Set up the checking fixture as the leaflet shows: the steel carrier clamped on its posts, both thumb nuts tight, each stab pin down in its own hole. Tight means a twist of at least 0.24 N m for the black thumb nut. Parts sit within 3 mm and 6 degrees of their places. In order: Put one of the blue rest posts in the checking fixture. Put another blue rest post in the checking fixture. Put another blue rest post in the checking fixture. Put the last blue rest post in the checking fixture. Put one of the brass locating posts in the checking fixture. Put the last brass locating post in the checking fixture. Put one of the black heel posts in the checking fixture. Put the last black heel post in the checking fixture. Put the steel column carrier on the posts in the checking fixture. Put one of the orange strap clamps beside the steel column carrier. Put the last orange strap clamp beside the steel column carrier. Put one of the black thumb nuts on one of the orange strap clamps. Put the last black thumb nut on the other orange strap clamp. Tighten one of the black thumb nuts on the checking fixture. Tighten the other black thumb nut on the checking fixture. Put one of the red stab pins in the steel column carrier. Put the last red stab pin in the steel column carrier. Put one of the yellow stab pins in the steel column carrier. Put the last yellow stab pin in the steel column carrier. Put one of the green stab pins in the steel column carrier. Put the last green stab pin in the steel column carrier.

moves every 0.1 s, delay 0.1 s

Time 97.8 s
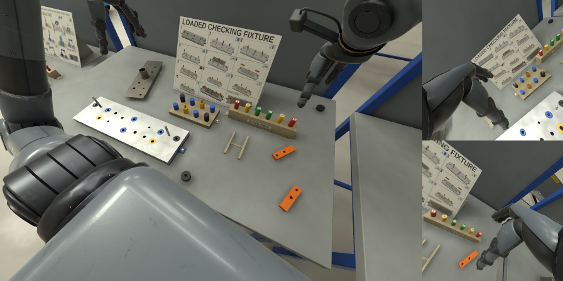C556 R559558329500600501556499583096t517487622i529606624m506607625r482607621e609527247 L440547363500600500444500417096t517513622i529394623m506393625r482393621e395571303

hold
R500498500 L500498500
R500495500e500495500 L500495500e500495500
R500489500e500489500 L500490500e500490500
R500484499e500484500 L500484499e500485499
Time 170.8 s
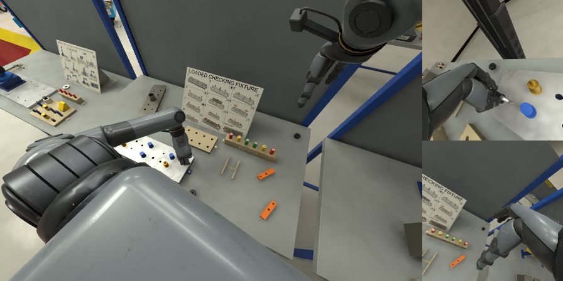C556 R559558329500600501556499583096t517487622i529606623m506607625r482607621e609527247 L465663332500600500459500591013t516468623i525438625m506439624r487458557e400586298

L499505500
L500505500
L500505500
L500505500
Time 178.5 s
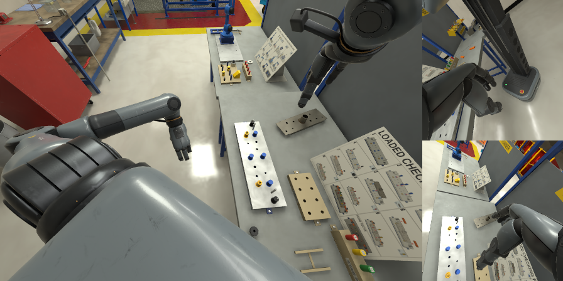C556 R559558329500600501556499583096t517487622i529606623m506607625r482607621e610527247 L466646332500600500459500591040t517481623i526425624m506425624r487460566e396579299

L502500499 B526498417
B527498416
B527498417
B526498419
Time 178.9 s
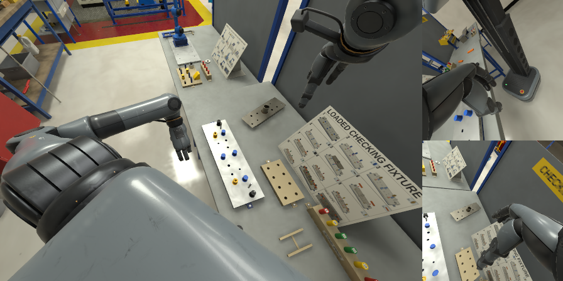C556 R559558328500600501556499583096t517487622i529606623m506607625r482607621e609527246 L466646332500600500459500591040t517481623i526425624m506425624r487460566e396579299

B525498421
B524498425
B523498431
B521498437
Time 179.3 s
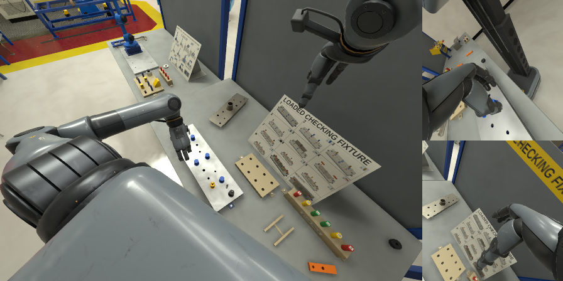C556 R559558328500600501556500583096t517487622i529606623m506607625r482607621e609527246 L466647332500600500459500591040t517481623i526425624m506425624r487460566e396579299

B518499445
B515499453
R498499499 L498499499 B513499460
B511499467
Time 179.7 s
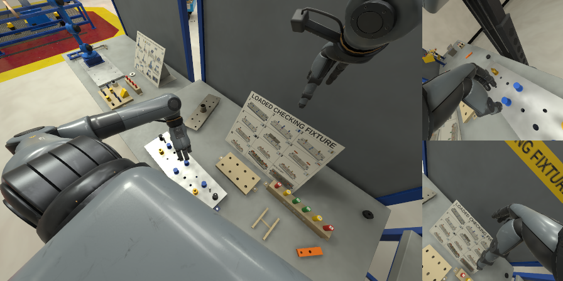C556 R559558328500600501556500583096t517487622i529606623m506607625r482607621e609527246 L466646331500600500459500591040t517481623i526425624m506425624r487460566e395579299

R498499500 L498500499 B508499477
B504499487
hold
hold
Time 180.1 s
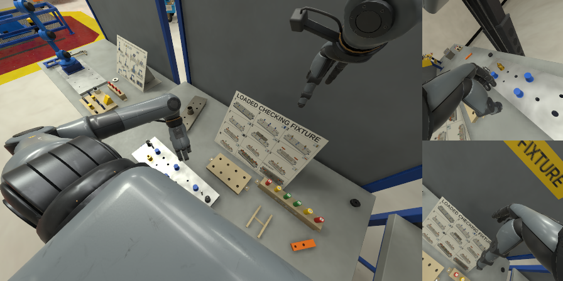C556 R559558329500600501556500583096t517487622i529606623m506607625r482607621e609527247 L465646331500600500459500591040t517481623i526425624m506425624r487460566e395578298

L499500508500499500500t500501500i500499500m500498500 B500500500
L500501519500496500500t500507500i501493500m500493500
L501502532500488500500m500493500
L501502540500479500500
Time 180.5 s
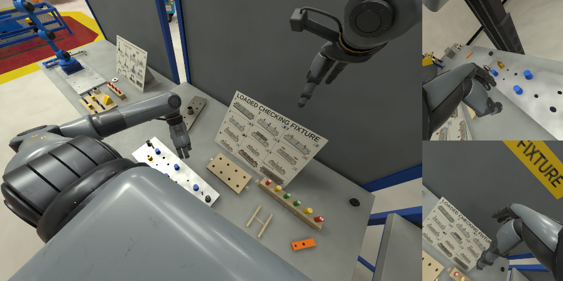C556 R559558329500600501556499583096t517487622i529606624m506607625r482607621e610527247 L466647336500600500456500590044t517483623i526423625m506423625r487460566e397579301

L500502541500473499500
L499502538501470499500
L499502537501469500500
L500502537501469500500
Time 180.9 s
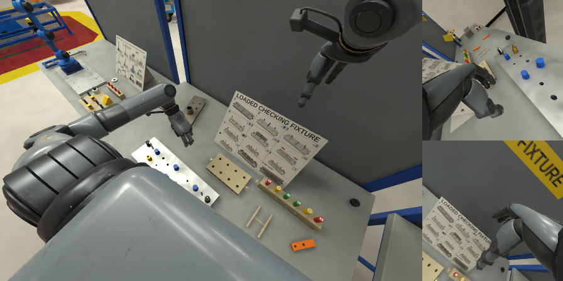C556 R559558329500600501556499583096t517487622i529606624m506607625r482607621e609527247 L465648352500600500427501568054t517488623i527418624m506418625r487460566e400583302

L501502538501469500500
L501502538501469500500
L500502538501469500500
L499502538501469500500
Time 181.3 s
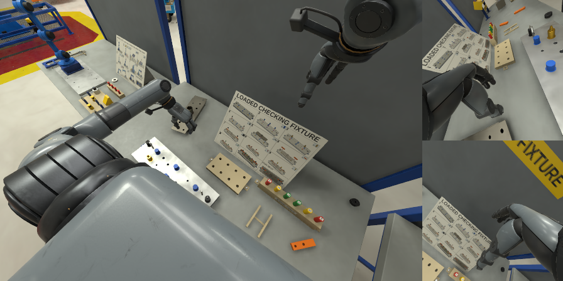C556 R559558329500600501556499583096t517487622i529606623m506607625r482607621e609527247 L466649369500600500404500529054t517488623i527418624m506418625r487460566e402586303

L499501538501469500500
L500501537501469500500
L501502537501469499500
L501503538501469500500
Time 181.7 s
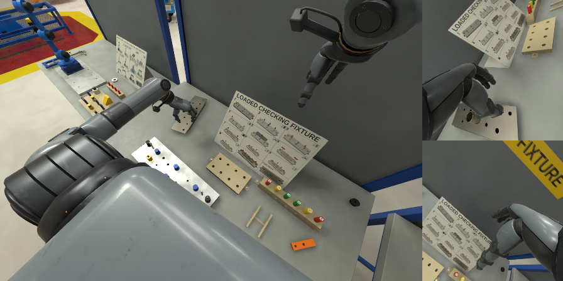C556 R559558329500600501556499583096t517487622i529606623m506607625r482607621e609527247 L466650385500600499401500484054t517488623i527418624m506418625r487460566e406588305

L500502538501469500500
L500502538501469500500
L500503538501469500500
L501504539502470500500
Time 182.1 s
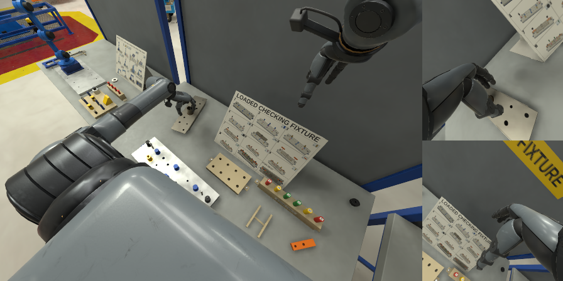C556 R559558329500600501556499583096t517487622i529606624m506607625r482607621e609527247 L465651401500600499419500442054t517488623i527418624m506418625r487460566e411591308

L500508539502476501500
L500513536501483501500
L501514526501490500500
L501513513
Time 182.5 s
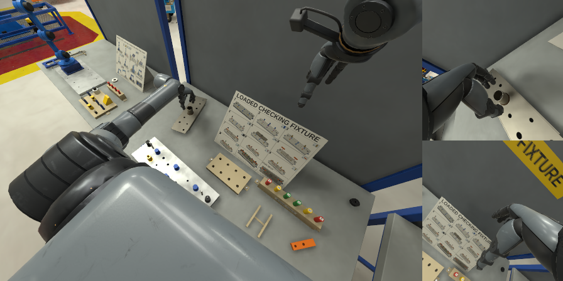C556 R559558329500600501556499583096t517487622i529606624m506607625r482607621e609527247 L466655417500600499444500417054t517488623i527418624m506418625r487460566e422594315

L500508504
hold
hold
hold
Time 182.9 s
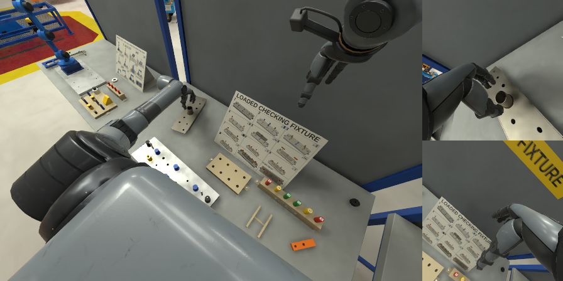C556 R559558329500600501556499583096t517487622i529606623m506607625r482607621e609527247 L466658421501600500447500415054t517488623i527418624m506418625r487460566e426595318

L501507499
L501514498
L501520498500500501500
L500521499500499501500
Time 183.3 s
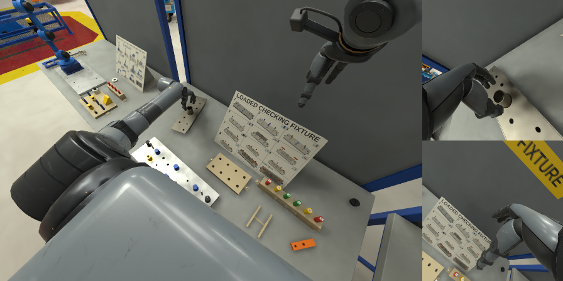C556 R559558329500600501556499583096t517487622i529606623m506607625r482607621e609527247 L466661420501600500447500415054t517488623i527418624m506418625r487460566e427595317

L500519499
L500514499
L500507500
hold
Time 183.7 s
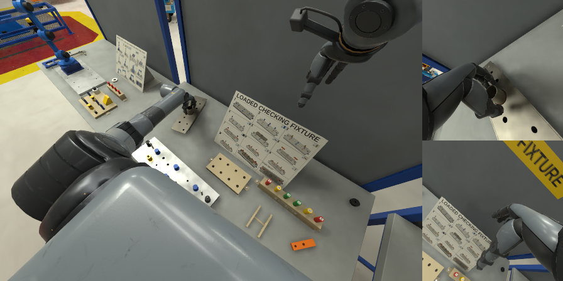C556 R559558329500600501556499583096t517487622i529606623m506607625r482607621e609527247 L466670420500600500448500415054t517488623i527418624m506418625r487460566e431597318

hold
hold
Lt500493500i499506500m500506500
Lt500487500i499511500m500511500
Lt500487500i499512500m500512500
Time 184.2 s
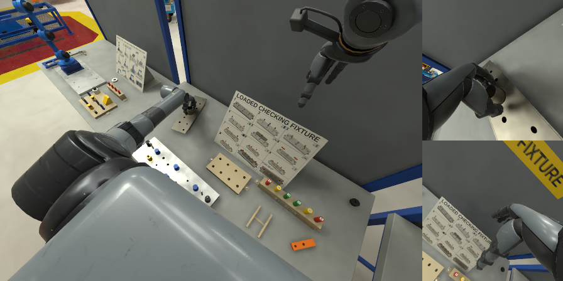C556 R559558329500600501556499583096t517487622i529606623m506607625r482607621e609527247 L466670420500600500448500415047t517485623i526422625m506421625r487460566e431597318

Lt500489500i499512500m500512500
Lt500494500i499507500m500504500
Lt501493498i500504499m500502498r500500499
Lt502482494i499508497m500506496r500500497
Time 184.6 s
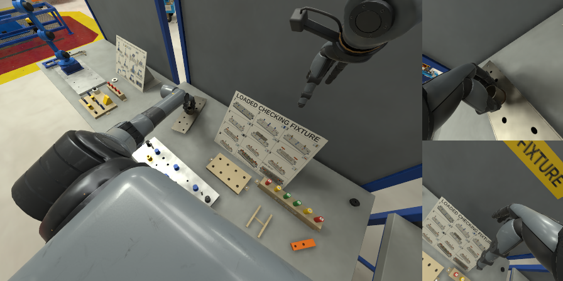C556 R559558329500600501556499583096t517487622i529606623m506607625r482607621e609527247 L466670420500600500448500415030t517477624i526430625m506431625r487460566e431597318

Lt503473491i499513496m500511495
Lr500500497
Lt503473491i499517496m500514496r500500497
Lr500500497
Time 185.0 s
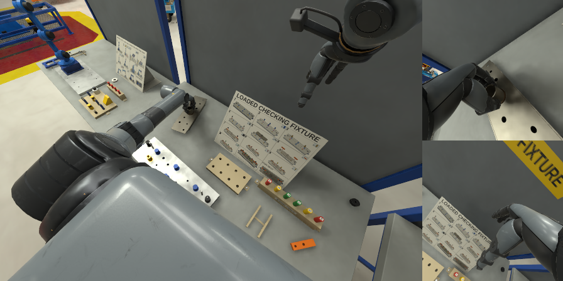C556 R559558329500600501556499583096t517487622i529606624m506607625r482607621e609527247 L466670420500600500448500415028t517474623i526430625m506431624r487460563e431597318

Lr500500497
Lt503479494i499512497m500510497r500500497
L500496500
L500489500r500499498
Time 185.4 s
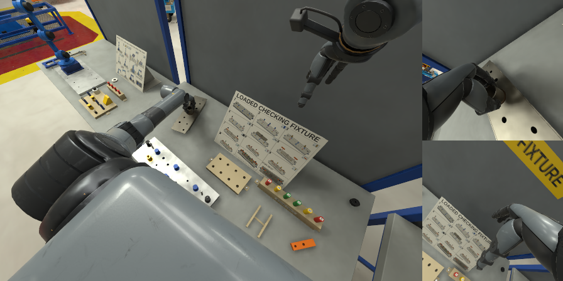C556 R559558329500600501556499583096t517487622i529606624m506607625r482607621e609527247 L466670420500600500448500415028t517475623i526430625m506432624r487459559e431597318

L500477500500501500500t503477493i499513496
L500462500501503500500t503474492i499515496m500512496r500499499
L500448498501508500500t503471490i499516495m500513494r500499499
L500442494500514500500t503469489i499517495m500514494r500499499
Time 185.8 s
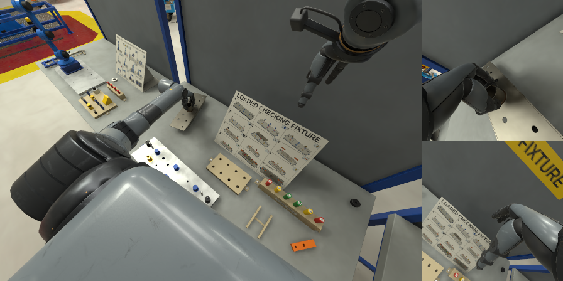C556 R559558329500600500556500583096t517487622i529606623m506607625r482607621e609527246 L466660419499600500445500417027t517475623i526430625m506432625r487458557e427596316

L499443488500519500500
L498451479500523500500t503470489
L496462468500524500500
L495473459499524499500
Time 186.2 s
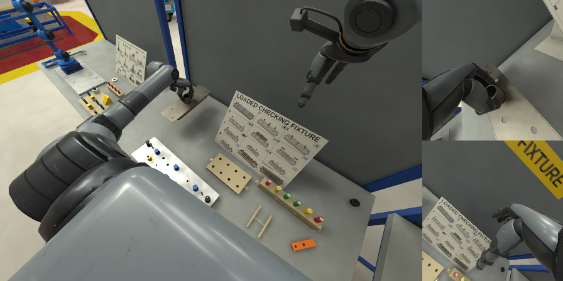C556 R559558329500600500556500583096t517487622i529606623m506607625r482607621e609527246 L465639411499600501421500439027t516475623i526431625m506432625r486457556e414587314

L494483453499525499500
L493490450499525500500
L493494450500524500500
L493496450499524500500
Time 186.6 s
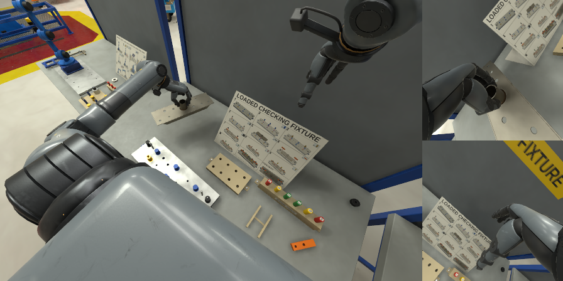C556 R559558329500600501556500583096t517487622i529606623m506607625r482607621e609527247 L462635394499600501406500466027t516475623i526431625m506432624r486457556e406585308

L493497450499524500500
L493497450499524500500
L493497450499524500500e485492480
L493496450499525500500e486491481
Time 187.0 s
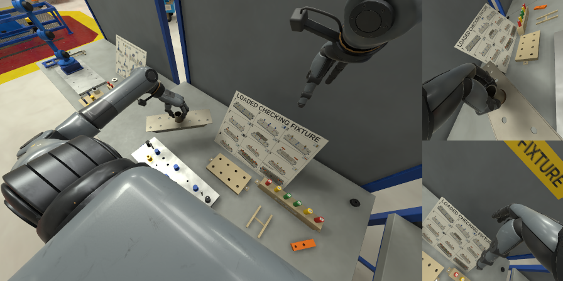C556 R559558329500600501556500583096t517487622i529606623m506607625r482607621e609527246 L459635373500600501400500501027t516475623i526431625m506432625r486457556e398583298

L493497450499525500500e487492481
L493497450499524500500e488493480
L493497450499524500500e489492480
L493497450499524500500e490491481
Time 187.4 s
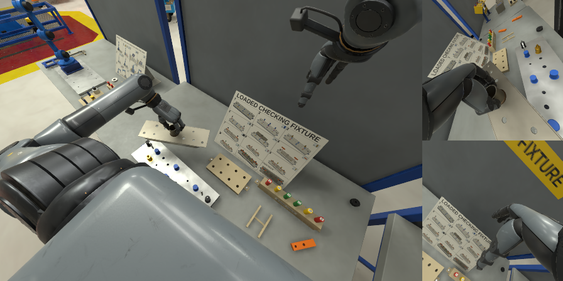C556 R559558329500600501556500583096t517487622i529606623m506607625r482607621e609527247 L456635352500600501407499536027t516475623i526431625m506432625r486457556e392579289

L493499450499524500500e491491481
L493501450499524500500e492491481
L493506451498522500500e493491481
L493515455499518500500e495493482
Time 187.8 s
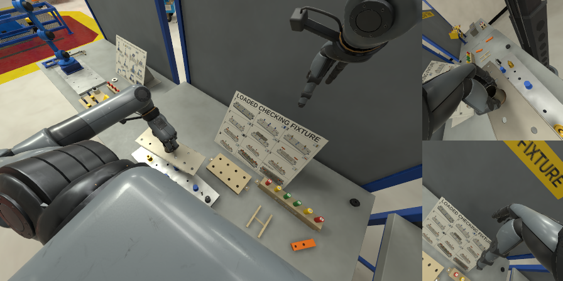C556 R559558329500600501556500583096t517487622i529606623m506607625r482607621e609527247 L453636332500600501425499566027t516475623i526431625m506432625r486457556e388576280

L495522465499513500500
L497524478499507500500
L499521489499503500500
L500515495
